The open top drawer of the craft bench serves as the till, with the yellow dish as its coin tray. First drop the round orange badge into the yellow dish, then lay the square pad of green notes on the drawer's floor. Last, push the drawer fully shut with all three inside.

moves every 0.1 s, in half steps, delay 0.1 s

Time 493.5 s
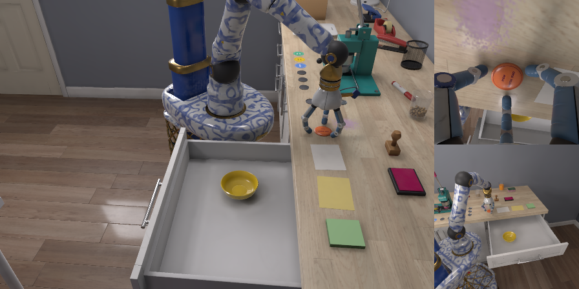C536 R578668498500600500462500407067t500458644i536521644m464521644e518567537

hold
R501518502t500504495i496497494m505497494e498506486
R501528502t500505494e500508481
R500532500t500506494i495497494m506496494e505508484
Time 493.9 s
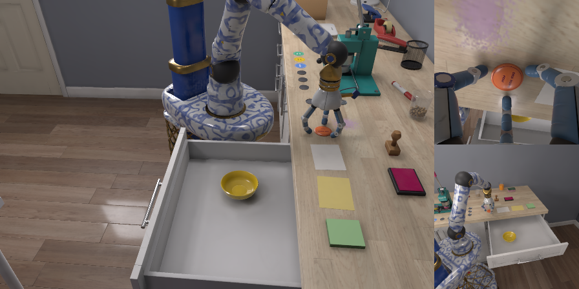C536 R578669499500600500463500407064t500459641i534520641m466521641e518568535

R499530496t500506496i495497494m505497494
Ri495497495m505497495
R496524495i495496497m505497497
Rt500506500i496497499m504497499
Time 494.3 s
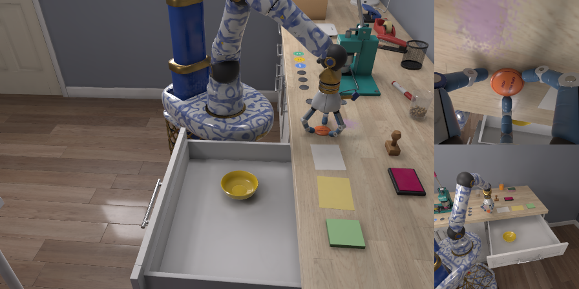C536 R578671499501600502463502407052t500462633i528517633m472517633e518568534

Rt500506500i500499500m500499500
Rt500506501i496499499m503498499
Rt500505503i495498498m505498498
R497514497
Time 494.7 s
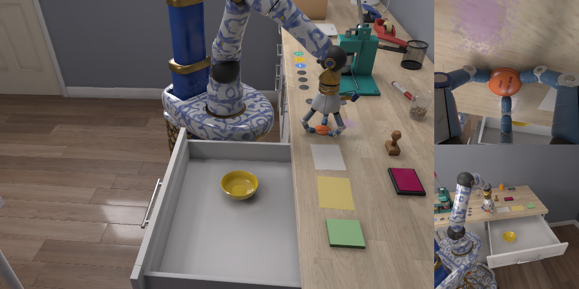C536 R578672499501600501463501407049t500465632i527515632m473515631e518568534

R496504495
R496494495t500504503m504497499
R497486497498502501500
R499476498498504501500t500504500i494497498m505497498
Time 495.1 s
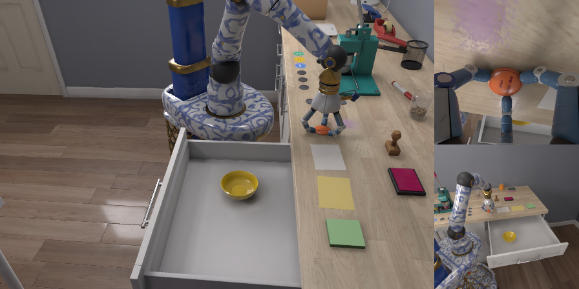C536 R578670499500600501462501408047t500466636i527515632m474515632e517568535

R500462500496510499500t500505499i493496498m506497498
R496450501491518499500t500506498i493496497m507497497
R484442497488526495500i492496497m508496497
R467442490487530494500t500507497i491495496
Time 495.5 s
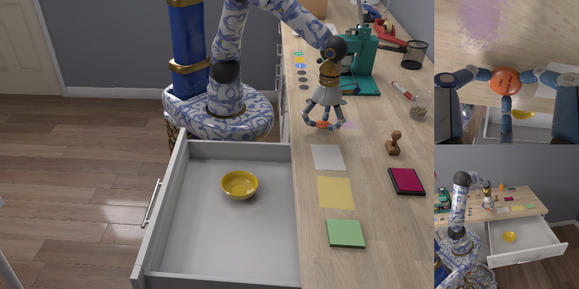C536 R577662498501600496454497412047t500466637i527515632m474515632e515564543

R438460478487530494500t500508497m509496496
R416480466488526495500t500509496i490494495m510495495
R401492461489522497500
R399498459489520497500t500510495i488493494m512494494
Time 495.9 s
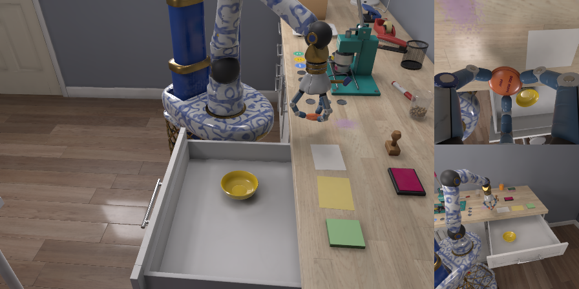C536 R563655493504599487436492423047t500466636i527516632m474515632e509561557

R397500460489520497500
R397500460488520495500t500511495i487492494m513493494
R399500459488520495500t500512495i486492493m514493493
R397502460489522497500
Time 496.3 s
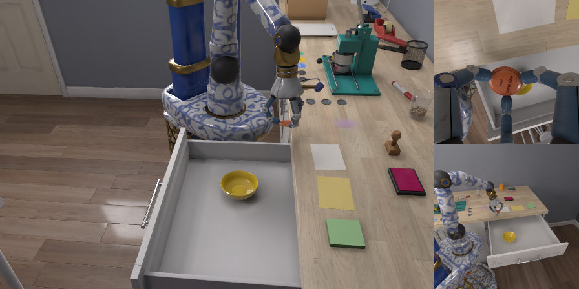C536 R542655484505597478425489434047t500467636i527516633m474515632e506560565

R397508462489522497500t500513494i485491492m515492492
R399516461489520497500t500514493i484490491m516492491
R406532463491518499500
R416552466494516500500t500515492i483490490m517491490
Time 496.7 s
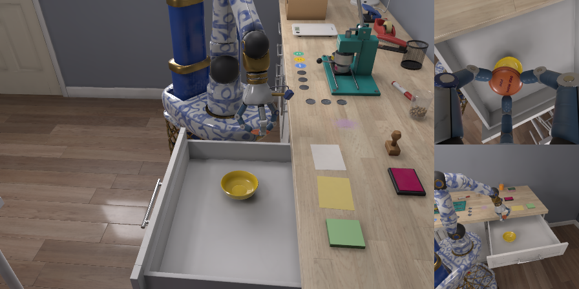C536 R518658475504595469415487448047t500467636i527516633m474516632e504560565

R439576474498512501500t500516492i482489490m518491490
R461596483503508501500
R482606491504504501500t500517491i480488488m519490489
R496606499506500500500
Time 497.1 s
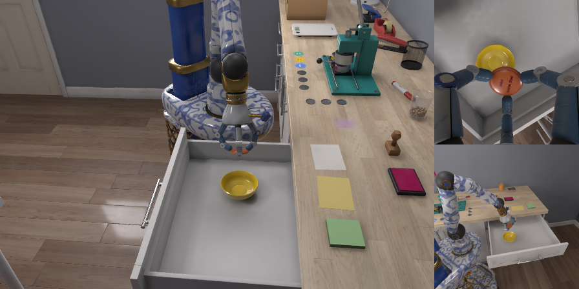C536 R509674472502595470412487454047t500467636i527516633m474516632e502562550

R503594501505500503500t500518490i479488487m520489488
R504578501505500503500
R504558499
R500540500502500499500
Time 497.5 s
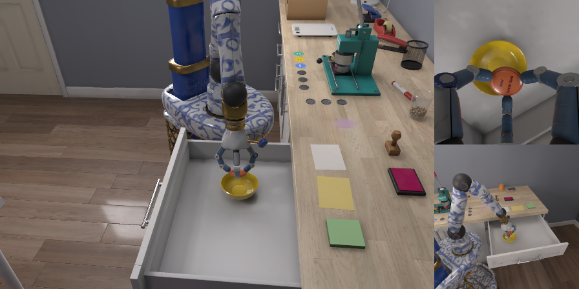C536 R509692472501597474412489454047t500467636i527516633m474516632e503567534

R501520502
hold
hold
R502500499
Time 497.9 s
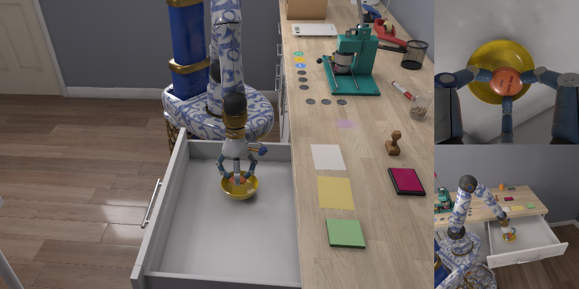C536 R509696472502597474412489454047t500467636i527516633m474516632e503568532

hold
R500500500t500513494i484490491m516491492
R498502501t500505498i494496498m506497498
R500506500t500499501i501500500m499500500
R500506500t500498502i501501500m499501500
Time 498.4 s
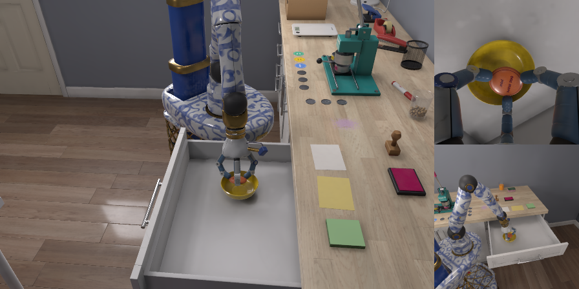C536 R509696472502597474412489454047t500467636i527516633m474516633e503568531

R500500500i502501501m498501501
R500484500t500496504i505503505m495503505
R502464499t500493508i508505511m491504511
R504438494498500501500t500488508i512506512m487506512e489480552
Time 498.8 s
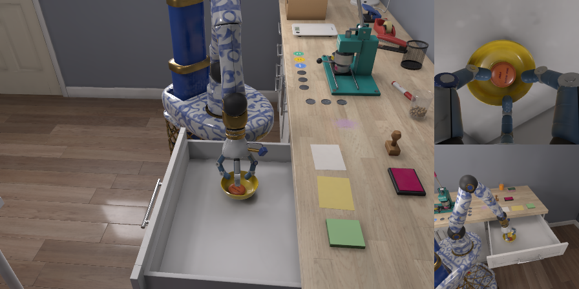C536 R509695472502597474412489454055t500463639i530518636m471518636e503567534

R509416489t500485505i514508508m487507508
R513400481496500501500t500485502i515508504m485509504
R519394475496500499500t500481501i515509501m484509502
R525396467494502500500t500488500i511506500
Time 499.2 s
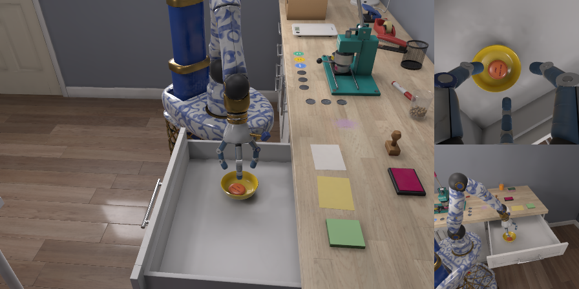C536 R511677469501596472412487454092t500446647i547528647m454527647e502562548

R531402459494502500500t500493500m493504500
R542412447492502501500
R549426436492502501500t500499500
R558442425490502501500
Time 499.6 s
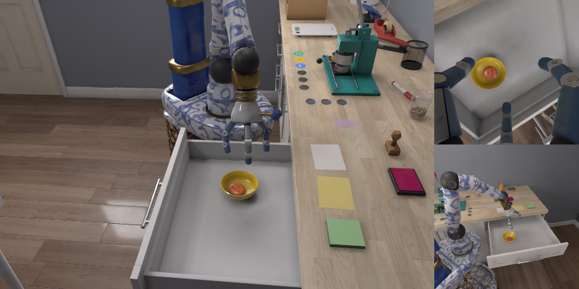C536 R518657459500594467412485456112t500436647i555532647m444532647e504562550

R561458417490502501500
R566474411490502501500
R565488409490502501500
R567500409488502502500
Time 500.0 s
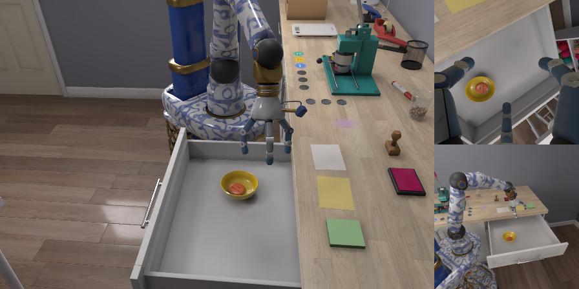C536 R531649441499592461411481458113t500435647i555532647m444533647e508566536

R568506411487502500500
R570506410487502500500
R567506409487502500500e537550425
R567508409488502502500
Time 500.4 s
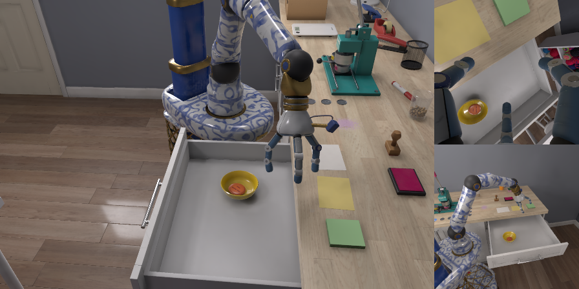C536 R545649422497589455410478461113t500435647i556532647m444533647e515576520

R567508409487502500500
R563508416489500499500
R556506425490500501500
R540506443492500501500
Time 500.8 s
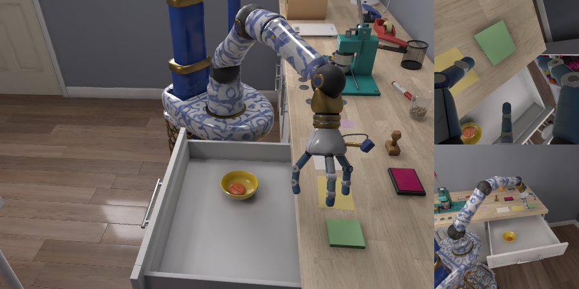C536 R558650403496586450410475464113t500435647i556532647m444533647e525591506

R528504462492500501500
R513500481
hold
hold
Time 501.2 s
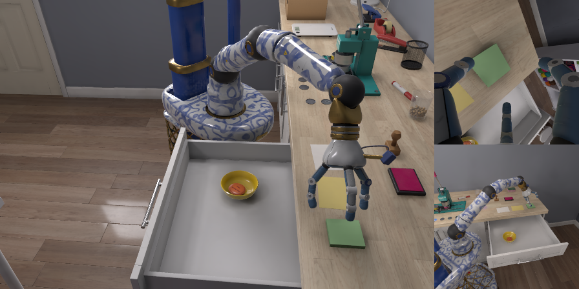C536 R563651396495584447410473465113t500435647i556532647m444533647e529597502

hold
R504510492502498499500
R510522484
R513536477504496499500
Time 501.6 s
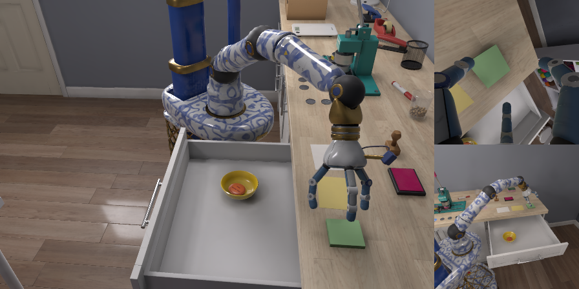C536 R563652395496585447410473464113t500435647i556532647m444533647e530600500

R515542474502494499500
R510542480502496499500
R506536487
R503528495
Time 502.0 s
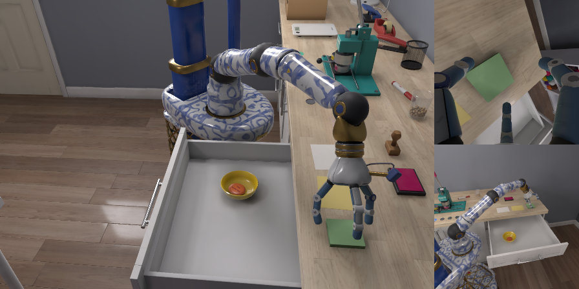C536 R566661391497586449411475462113t500435647i556532647m444533647e532609496

R501522496
R499512498
hold
Rm499499500
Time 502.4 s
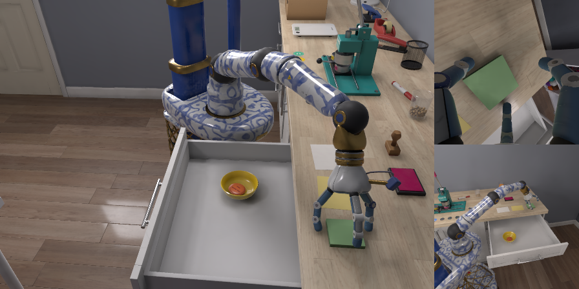C536 R566664391498586449411475462113t500436647i556532647m445533647e532610496

hold
R499508498t500503500i498499500m501497500
R499510498t500509500i493496500m506495500
Rt500512500i490494500m510493500
R501510497t500511500i490494500m510492500
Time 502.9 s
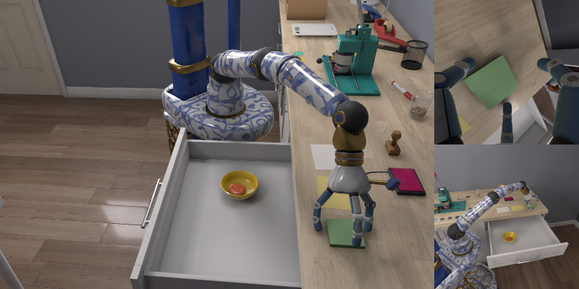C536 R566664391498586449411475462101t500442647i550529647m449531646e532610496

Rt500507500i496497500m504496500
Rt500505500i496498500m504496500
Rt500494500i498499500m502498500
Rt500501500i489494499m511492499
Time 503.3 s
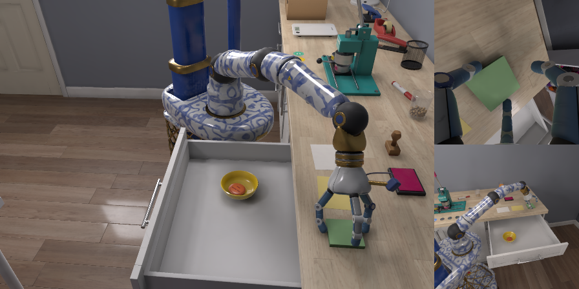C536 R566664390498586449411475462087t500448646i544525647m455527646e532610496

Rt500508500i481489497m519488498
Rt500514499i478487495m522486496
R499504498t500510500i489494498m513489498
Rt500511499m508487498
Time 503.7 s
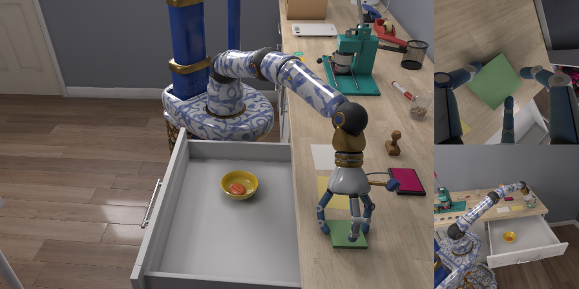C536 R566664390498586449411475461067t500448646i524514643m465527646e532610495

Rt500508500i504503502m502487499
Rt500506500i507504502m500488500
Rt500504500i508504502m501490500
R500502500t500503500i507504501m502493499
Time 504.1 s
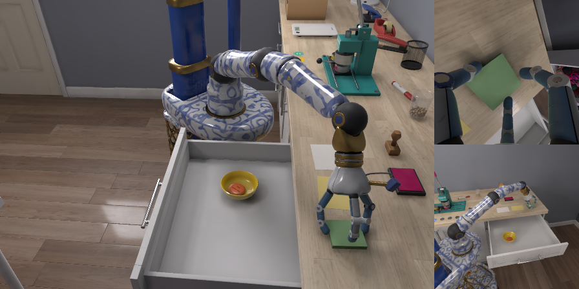C536 R566664390498586449411475461074t500448646i531518645m460525647e532610495

R499490503t500502500i505503501m503495499
R497474505i504502500
R494450513t500502500i503502501m503496500
R492440520t500502500
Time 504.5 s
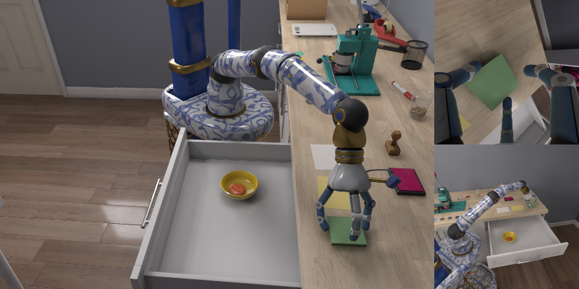C536 R566659391498586449411475462079t500446646i535520646m459525647e531607497

R494448519
R496462514t500502500
R498480507
hold
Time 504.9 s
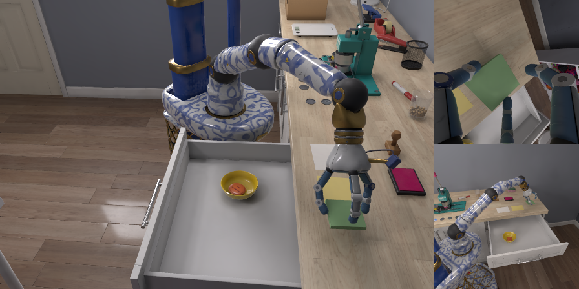C536 R565651394498586448411474462080t500446646i536521647m459525647e530602500

Rt500503500
hold
R496500501
R483500506
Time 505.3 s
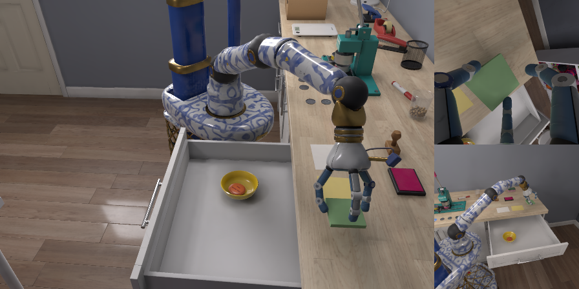C536 R564651395498586449411474462080t500446646i536521647m459525647e530602500

R466500511
R444498520
R423498527e441436532
R405496533
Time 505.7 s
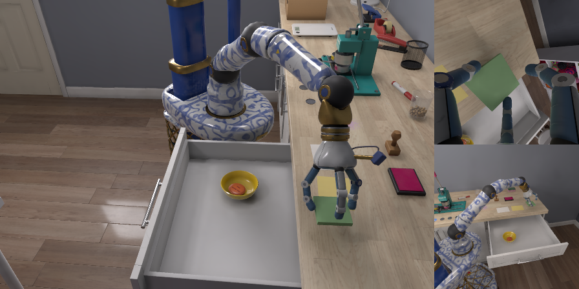C536 R554651398498586448411474462080t500446646i536521647m459525647e522591505

R398498535
R396498536
R394500536
R394502536
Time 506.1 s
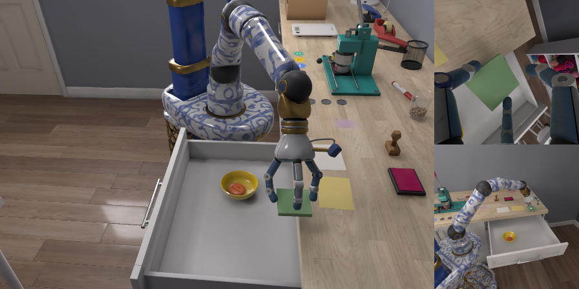C536 R529651407498585448411474462080t500446646i536521647m459525647e509579514

R396508536
R399518533
R401532532
R412554528
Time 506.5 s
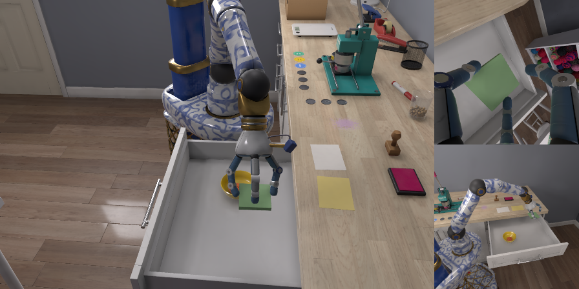C536 R511655414498585448411474462080t500446646i536521647m459525647e500573521

R426572524
R448590515e472514480
R465602509
R480608504
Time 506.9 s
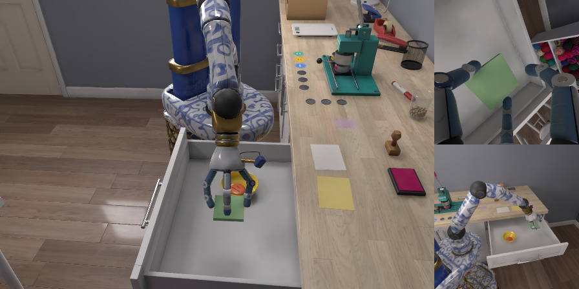C536 R498673417498586449411475462080t500446646i536521647m459525647e495576518

R489608504
R492598502
R494586502
R496564501
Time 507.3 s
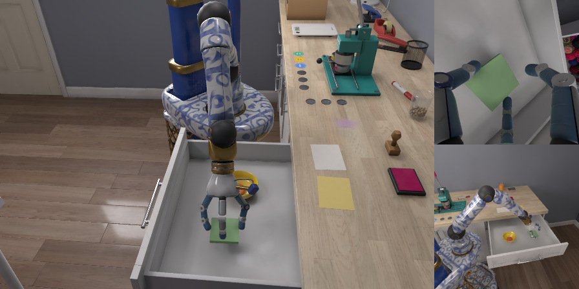C536 R496694418498586449411475462080t500446646i536521647m459525647e496584508

R498544501
R498530501
R500524500501500502500
hold
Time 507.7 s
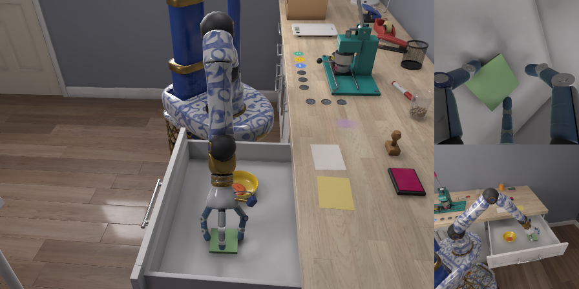C536 R496702418497586449411474461079t500447646i536521647m459525647e498588504

R501504502
hold
Rt500501500
Rm502497500
R498502501m501499500
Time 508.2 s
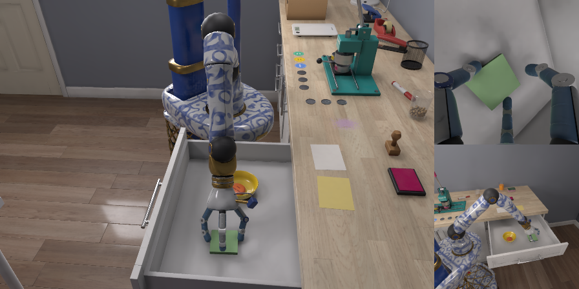C536 R496702418498586449411475462080t500447646i536521647m459526647e498588504

R500500500t500499500m499500500
R500498500t500498500i501501500m499500500
Rt500497500i502501500m498501500
R498496501t500497500i503502500m498501500
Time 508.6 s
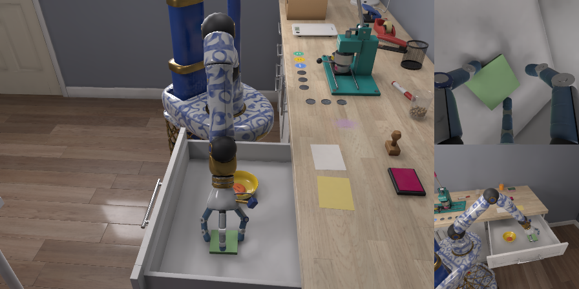C536 R496702418497586449411474462082t500446646i537522647m457526647e498588504

R500494500t500494500i507504500m494503500
R500494500t500490500i515508500m490504499
Rt500494500
Rt500499501
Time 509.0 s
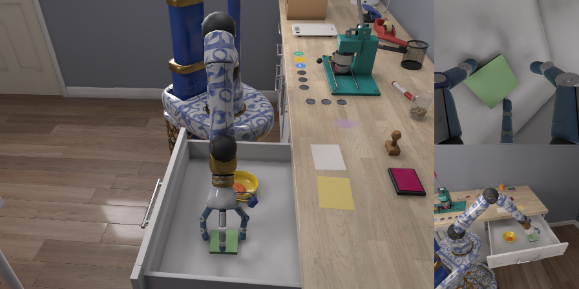C536 R496701418497586449411474462105t500437646i551529647m448530647e498587505

Rt500502500i504502500
Ri502501500
R500496500t500507500i498499500m503498500
R500482500t500512500i492496500m508495500
R498464501499498498500t500512500i490494500m511493500
